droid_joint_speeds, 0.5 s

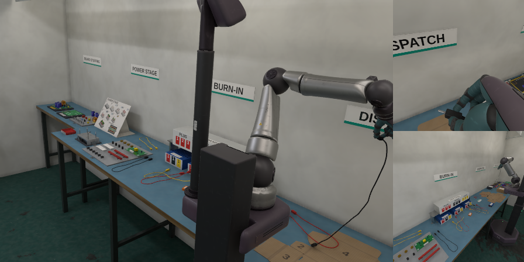R joints -26 39 -112 104 -96 -88 143, 427 -232 593, 37 42 -83, 75 -66 0, 1, tips 15 35 124, 16 58 125, 7 45 63, -10 43 56, -22 42 51. Torso joints 855. Base. Camera -736 -538 887, 66 69 -29, 74 -68 5

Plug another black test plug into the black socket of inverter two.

[0.21, -0.04, 0.07, 0.01, -0.02, 0.07, -0.03, 1.00, 0.000, 0.000, 0.000, 0.000, 0.000, 0.000, 0.000, 0.000, 0.000, 0.000, 0.000, 0.000, 0.000, 0.000, 0.000, 0.000, 0.000, 0.000, 0.000]
